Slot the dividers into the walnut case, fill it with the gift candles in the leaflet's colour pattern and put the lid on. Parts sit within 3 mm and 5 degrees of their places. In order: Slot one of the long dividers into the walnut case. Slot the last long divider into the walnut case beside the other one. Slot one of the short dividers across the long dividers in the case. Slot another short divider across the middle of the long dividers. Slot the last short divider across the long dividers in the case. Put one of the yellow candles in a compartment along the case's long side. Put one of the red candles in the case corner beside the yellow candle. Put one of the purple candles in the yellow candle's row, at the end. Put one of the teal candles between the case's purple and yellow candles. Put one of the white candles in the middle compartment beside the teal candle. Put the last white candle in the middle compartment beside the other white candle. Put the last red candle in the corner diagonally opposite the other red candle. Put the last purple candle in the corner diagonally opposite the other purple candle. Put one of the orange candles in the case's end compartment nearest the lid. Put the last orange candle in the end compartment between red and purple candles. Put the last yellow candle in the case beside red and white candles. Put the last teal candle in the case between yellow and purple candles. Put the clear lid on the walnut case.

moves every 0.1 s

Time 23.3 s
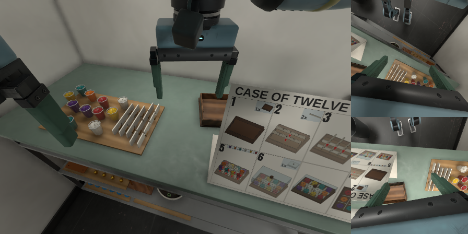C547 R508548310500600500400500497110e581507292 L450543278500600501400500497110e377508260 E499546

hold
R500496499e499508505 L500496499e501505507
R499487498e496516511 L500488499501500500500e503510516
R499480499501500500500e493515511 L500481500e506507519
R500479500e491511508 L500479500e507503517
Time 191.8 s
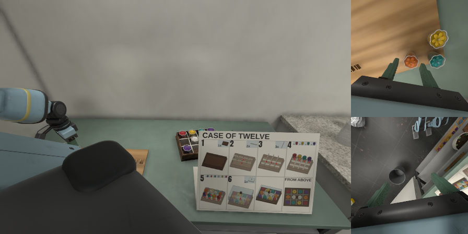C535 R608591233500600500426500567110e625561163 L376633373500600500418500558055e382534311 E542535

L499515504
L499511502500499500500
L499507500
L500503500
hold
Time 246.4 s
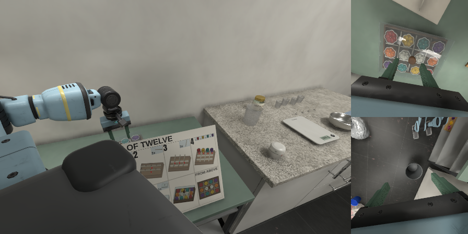C535 R608592234500600500426500567110e626561163 L438617373500600501412500452055e385551318 E542535

L546461489
L550464488
L551464488
L551464488
L551464487
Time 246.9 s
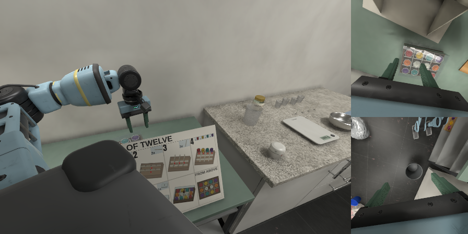C535 R608592234500600500426500567110e626561163 L465596367500600500412500452055e397551331 E542535

L551465487500500501500
L550465488e544489528
L550465488e546486525
L551464488e547482521
L551465487e550482518
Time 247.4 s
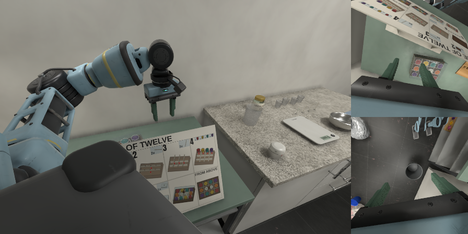C535 R608591233500600500426500567110e626561163 L492577360500600500412500452055e420544345 E542535

L550469484e547478512
L543490474e537483507
L533511464e525493504
L518532459
L506543458
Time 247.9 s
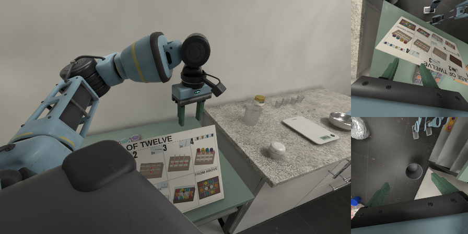C535 R608592234500600500426500567110e625561163 L512573347500600500412500452055e438539350 E542535

L500548459
L500549459
L501546460499500500500
L501541464e510513503
L500531473
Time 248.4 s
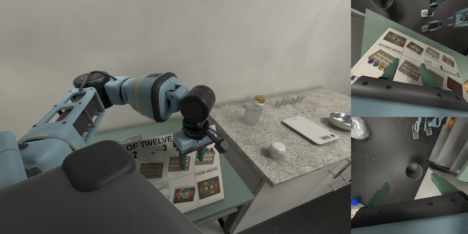C535 R608591234500600500426500567110e626561163 L513598325500600500412500452055e442548351 E542535

L500520482
L500510491
hold
hold
L500500500
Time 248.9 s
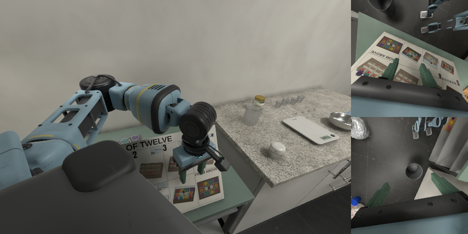C535 R608591233500600500426500567110e626561163 L513606318500600500412500452055e444550351 E542535

hold
hold
hold
hold
hold
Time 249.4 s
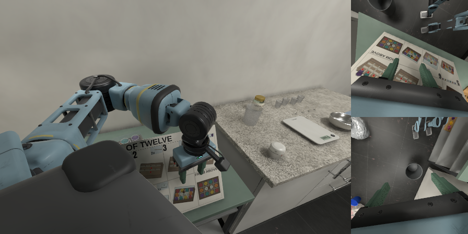C535 R608591233500600500426500567110e626561163 L513606318500600500412500452055e444550351 E542535

done
